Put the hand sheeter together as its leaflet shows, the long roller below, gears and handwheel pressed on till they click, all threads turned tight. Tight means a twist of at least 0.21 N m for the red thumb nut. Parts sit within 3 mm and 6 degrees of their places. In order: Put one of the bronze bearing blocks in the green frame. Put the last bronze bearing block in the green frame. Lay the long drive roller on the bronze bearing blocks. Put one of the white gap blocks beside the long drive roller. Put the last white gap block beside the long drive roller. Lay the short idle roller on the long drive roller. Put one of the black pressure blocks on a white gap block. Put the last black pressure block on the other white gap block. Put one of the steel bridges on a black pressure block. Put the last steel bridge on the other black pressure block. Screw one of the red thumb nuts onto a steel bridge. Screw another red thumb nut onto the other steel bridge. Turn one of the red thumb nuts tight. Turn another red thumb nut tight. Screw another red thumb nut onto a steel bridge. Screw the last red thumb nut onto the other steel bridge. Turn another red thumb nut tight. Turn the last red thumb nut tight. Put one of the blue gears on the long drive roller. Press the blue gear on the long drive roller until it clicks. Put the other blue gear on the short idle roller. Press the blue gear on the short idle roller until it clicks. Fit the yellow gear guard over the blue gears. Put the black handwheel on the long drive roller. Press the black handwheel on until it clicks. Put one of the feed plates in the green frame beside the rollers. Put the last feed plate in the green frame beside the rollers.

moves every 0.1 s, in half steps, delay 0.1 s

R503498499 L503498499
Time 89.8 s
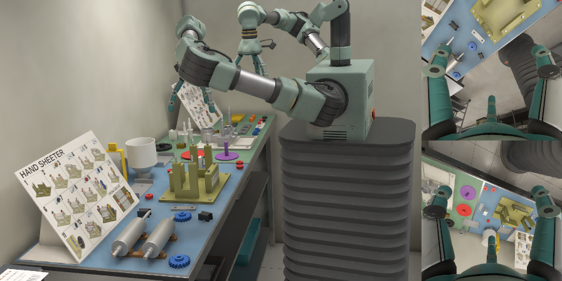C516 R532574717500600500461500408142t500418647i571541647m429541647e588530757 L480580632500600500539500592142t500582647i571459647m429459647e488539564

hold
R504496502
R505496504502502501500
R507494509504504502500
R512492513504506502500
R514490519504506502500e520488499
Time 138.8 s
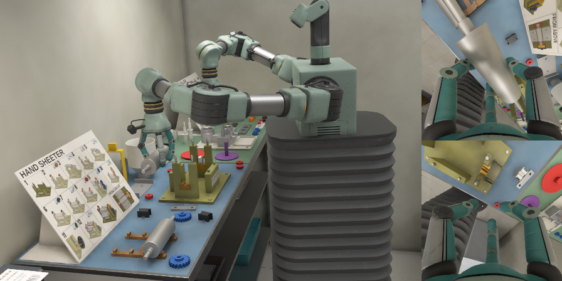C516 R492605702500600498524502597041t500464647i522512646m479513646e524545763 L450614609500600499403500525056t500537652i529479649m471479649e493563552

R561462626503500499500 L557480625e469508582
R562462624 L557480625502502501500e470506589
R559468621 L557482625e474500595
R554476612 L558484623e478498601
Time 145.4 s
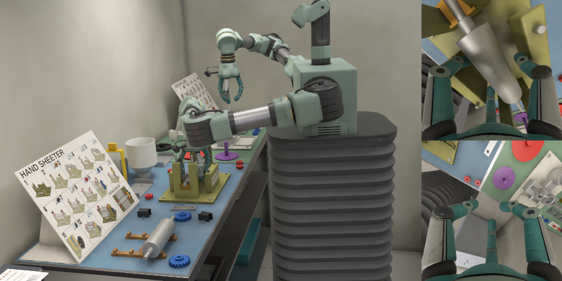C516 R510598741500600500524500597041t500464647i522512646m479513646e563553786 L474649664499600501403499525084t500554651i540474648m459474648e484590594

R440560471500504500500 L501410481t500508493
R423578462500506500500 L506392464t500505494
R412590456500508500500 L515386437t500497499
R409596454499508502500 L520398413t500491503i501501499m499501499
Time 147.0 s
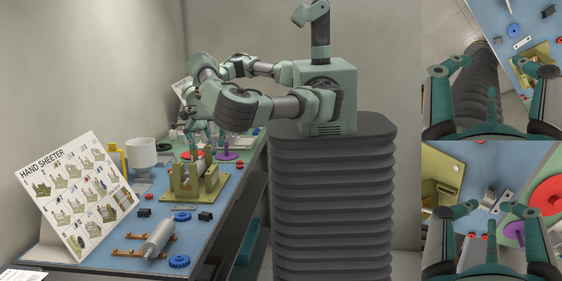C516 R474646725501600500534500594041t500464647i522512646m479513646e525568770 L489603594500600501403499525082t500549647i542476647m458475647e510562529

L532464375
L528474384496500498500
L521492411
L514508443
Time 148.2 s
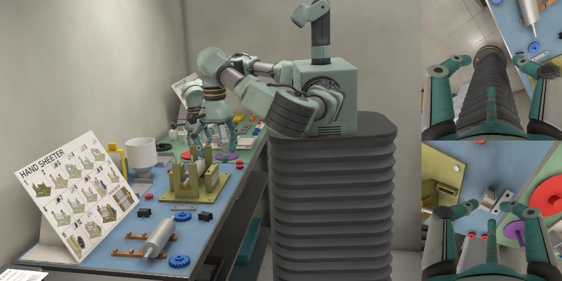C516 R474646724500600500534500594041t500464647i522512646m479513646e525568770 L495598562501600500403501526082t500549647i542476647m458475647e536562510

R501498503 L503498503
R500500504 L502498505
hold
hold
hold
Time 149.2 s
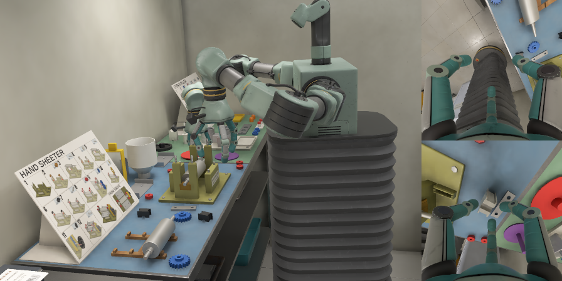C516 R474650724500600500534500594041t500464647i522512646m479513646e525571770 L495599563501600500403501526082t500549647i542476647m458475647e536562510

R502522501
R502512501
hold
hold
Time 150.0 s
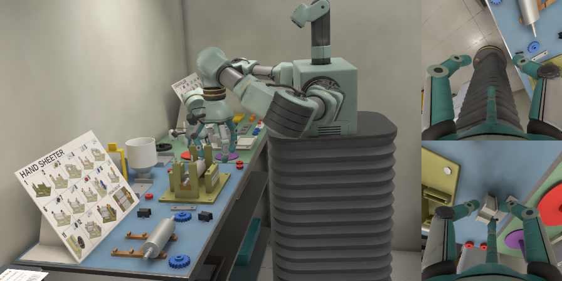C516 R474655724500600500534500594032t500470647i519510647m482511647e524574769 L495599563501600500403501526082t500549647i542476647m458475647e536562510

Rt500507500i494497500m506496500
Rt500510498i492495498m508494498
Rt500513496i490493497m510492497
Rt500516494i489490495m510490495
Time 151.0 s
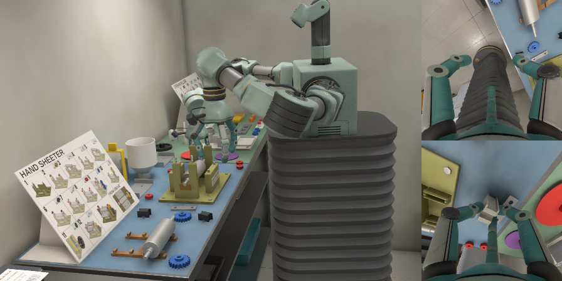C516 R474655724500600500534500594020t500475647i511509647m488509647e524574769 L495599563501600500403501526082t500549647i542476647m458475647e536562510

R503470499
R503440499
R502402501
R503378499
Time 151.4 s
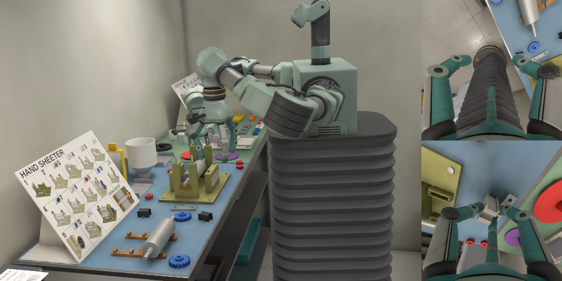C516 R474651724500600500534500594020t500475646i511509647m488509647e525571770 L495599563501600500403501526082t500549647i542476647m458475647e536562510

R502362496500498500500
R502358486
R500366463500496500500
R496378436
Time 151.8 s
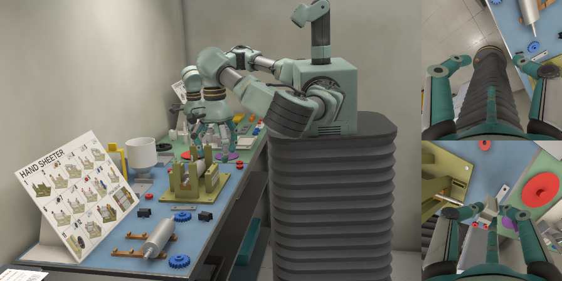C516 R474627724499600500533501594020t500475646i511509647m488509647e527559770 L496599563501600500403501526082t500549647i542476647m458475647e536562510

R493406406501496498500
R490432381
R490460366500496500500
R490476360499496502500
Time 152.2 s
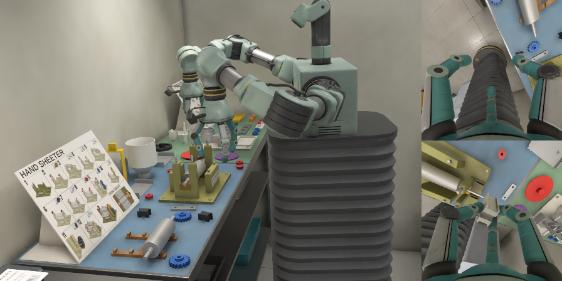C516 R472609708500600500531500595020t500475646i511509647m488509647e520548760 L495599563501600500403501526082t500549647i542476647m458475647e536562510

R490484360499496502500
R490486360500496500500 L503496503
R490486360
R490488360499496502500
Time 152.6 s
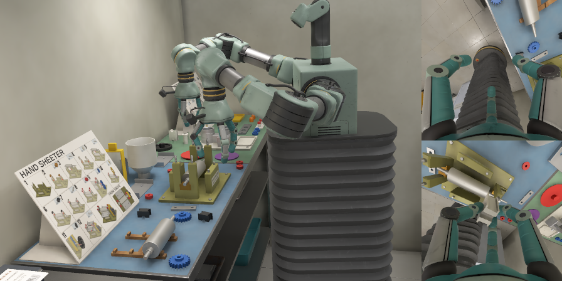C516 R469605681499600500529500596020t500475646i511509647m488509647e508544741 L495599563501600500403501526082t500549647i542476647m458475647e536562510

R489494362
R490508366497496501500
R493536385
R495560407
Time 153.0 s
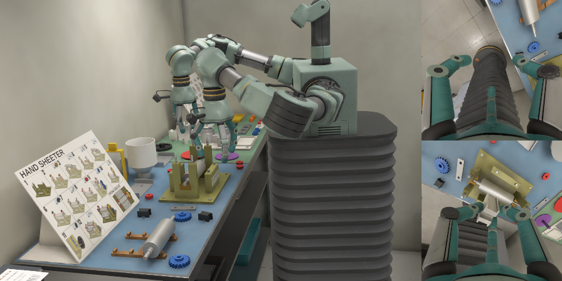C516 R467605655499600500527500596020t500475646i511509647m488509647e500544718 L495599563501600500403501526082t500549647i542476647m458475647e536562510

R498568445
R499558476
R503534499499500502500
R503514503
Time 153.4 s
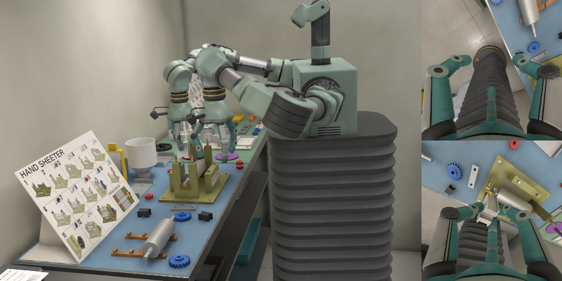C516 R466616642500600500526500596020t500475646i511509647m488509647e496551707 L495599563501600500403501526082t500549647i542476647m458475647e536562510

hold
hold
hold
hold
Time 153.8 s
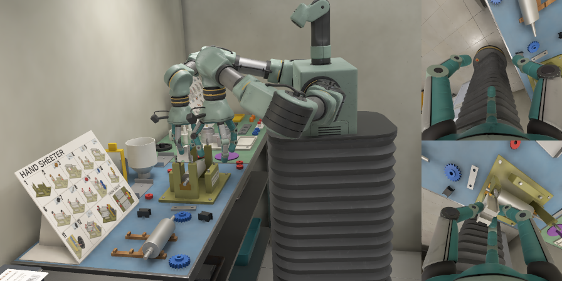C516 R466618642499600500526501596020t500475646i511509647m488509647e495553707 L495598563501600500403501526082t500549647i542476647m458475647e536562510

hold
hold
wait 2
R505496504
hold
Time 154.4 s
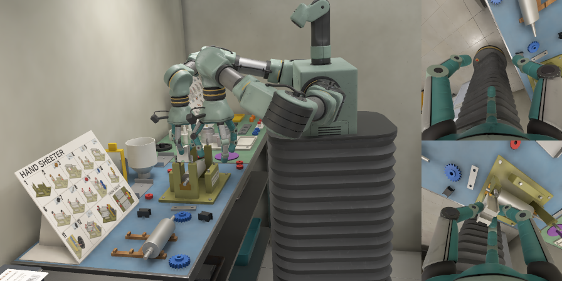C516 R466618642499600500526501596020t500475646i511509647m488509647e495553707 L495599563501600500403501526082t500549647i542476647m458475647e536562510

hold
hold
hold
R501502503503498499500
R498504504
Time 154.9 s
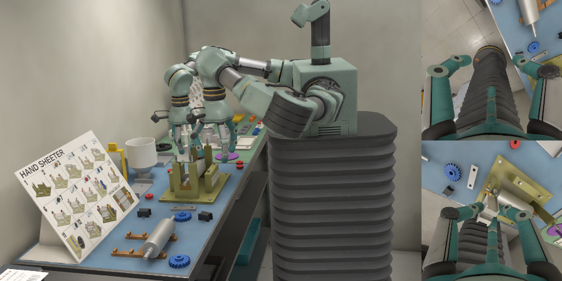C516 R466618642499600500526501596020t500475646i511509647m488509647e495553707 L495599563501600500403501526082t500549647i542476647m458475647e536562510

R499508502
R501510503
R504510502
R503510503
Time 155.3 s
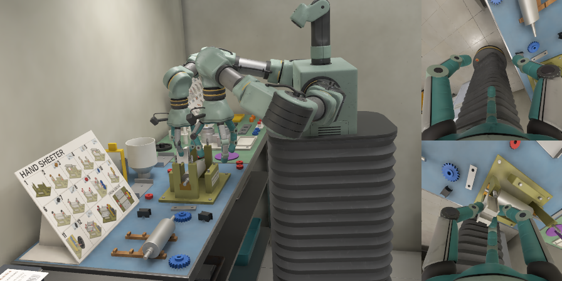C516 R465620643500600501525499597020t500475646i511509647m488509647e495553706 L495599563501600500403501526082t500549647i542476647m458475647e536562510

hold
hold
R504498502
hold
hold
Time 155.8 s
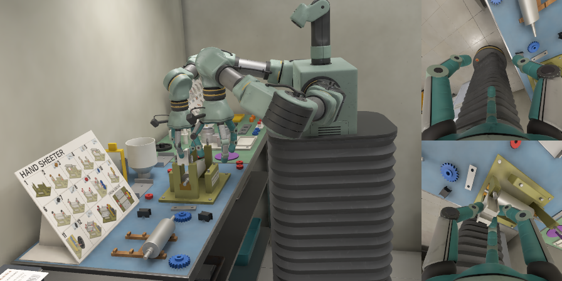C516 R465622643500600501525499597020t500475646i511509647m488509647e495555706 L495599563501600500403501526082t500549647i542476647m458475647e536562510

R501518503
R503542503
R503564503
R503572503
R503564503
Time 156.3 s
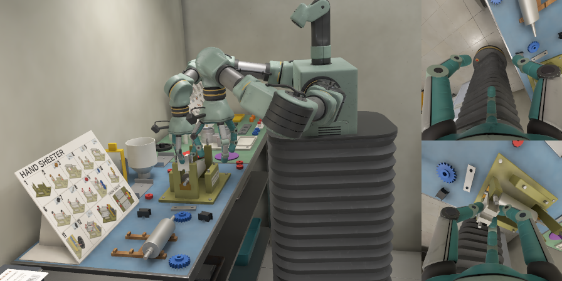C516 R465628643500600501525499597020t500475646i511509647m488509647e494559706 L495599563501600500403501526082t500549647i542476647m458475647e536562510

R504548502
R504524502502500501500
hold
hold
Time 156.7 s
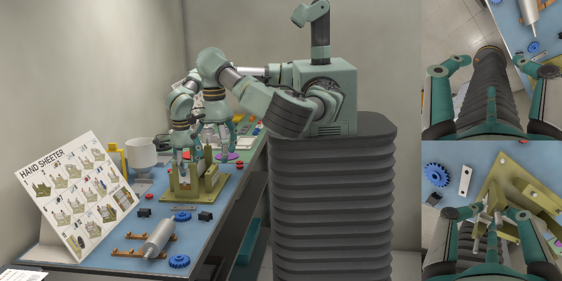C516 R465638643500600501525499597020t500475646i511509646m488509647e493565706 L495599563501600500403501526082t500549647i542476647m458475647e536562510

hold
Rt500486500i508505499m491505499
Rt500483499m492505499
Rt500483499i508505499m492505499
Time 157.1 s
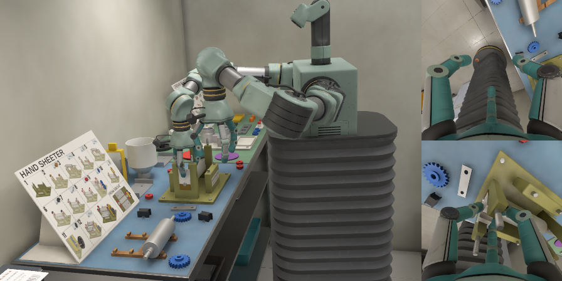C516 R465638643500600502526498597022t500474646i511509646m488509646e493565706 L495599563501600500403501526082t500549647i542476647m458475647e536562510

Rt500491500i510505500m492504500
Rt500502501i505501501m496501501
Rt500506501i502499501m499499501
R501498503
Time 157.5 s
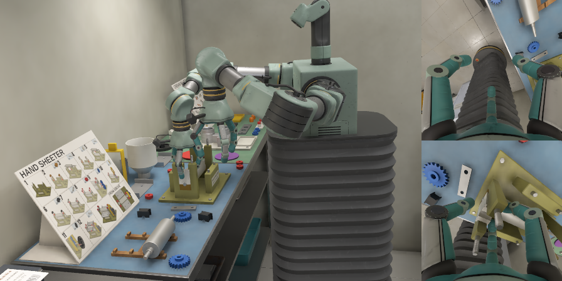C516 R465638643500600502526498597047t500458646i522515645m478514646e493565706 L495599563501600500403501526082t500549647i542476647m458475647e536562510

Ri499498501
Rt500501500
hold
R504498502
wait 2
R504472502
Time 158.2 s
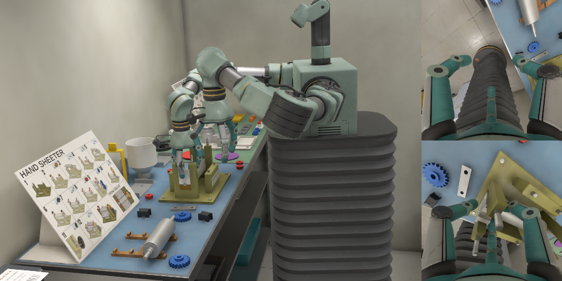C516 R465638643500600502526498597041t500464646i521512647m479513646e493565706 L495599563501600500403501526082t500549647i542476647m458475647e536562510

R503444503500502500500
R501412507498514499500
R503398514500526500500
R507394531500540500500
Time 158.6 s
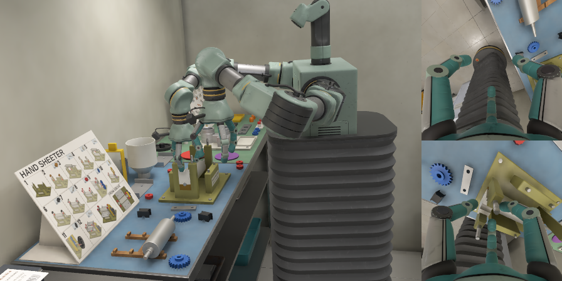C516 R465630643500600502528499596041t500464646i521512647m479513646e494560706 L495599563501600500403501526082t500549647i542476647m458475647e536562510

R511402552500548500500
R514428577500554500500
R516456593500556500500
R518484600500558500500
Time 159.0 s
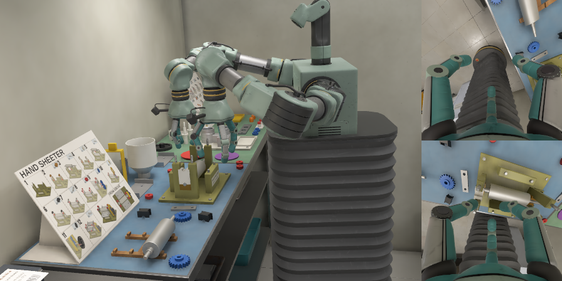C516 R467613651500600501554499584041t500464646i521512647m479513646e497549714 L495599563501600500403501526082t500549647i542476647m458475647e536562510

R518502600500560500500
R518512598500562500500
R518514594500562500500
R517514591500562500500
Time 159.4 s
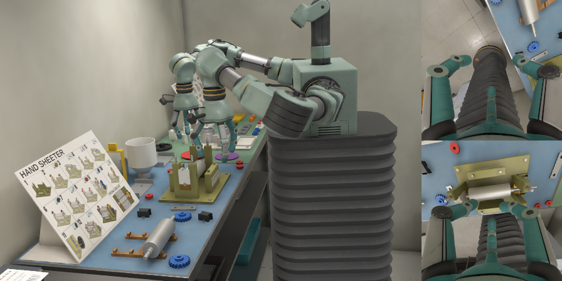C516 R469612669500600501582499557041t500464646i521512647m479513646e502549732 L495599563501600500403501526082t500549647i542476647m458475647e536562510

R517514591500564500500
R517514591500564500500
R517514591502564501500
R516514588502566501500
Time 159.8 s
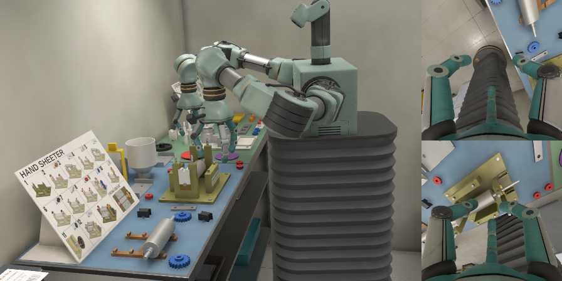C516 R472615686500600500598500520041t500464646i521512647m479513646e508553747 L495599563501600500403501526082t500549647i542476647m458475647e536562510

R516514588500566500500
R516514588500566500500
R516514588500566500500
R516514588500564500500
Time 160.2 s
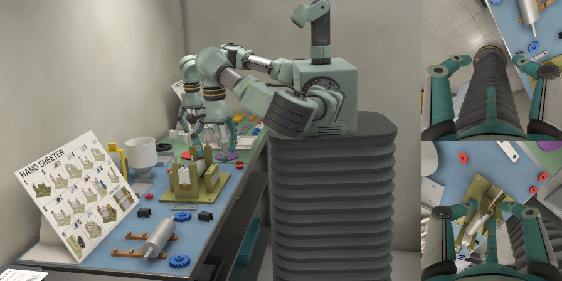C516 R475618703500600501597500477041t500464646i521512647m479513646e517557759 L495599563501600500403501526082t500549647i542476647m458475647e536562510

R516514588500564500500
R516514588500564500500
R518514589502564501500
R518512589502564501500
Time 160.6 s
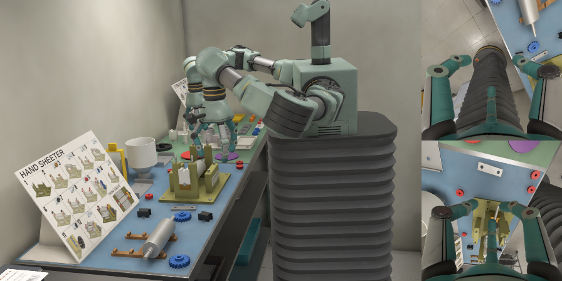C516 R477621719500600500579500439041t500464646i521512647m479513646e526561770 L495599563501600500403501526082t500549647i542476647m458475647e536562510

R517514591502564501500
R516514593500564500500
R517516596500562500500
R518516598500560500500
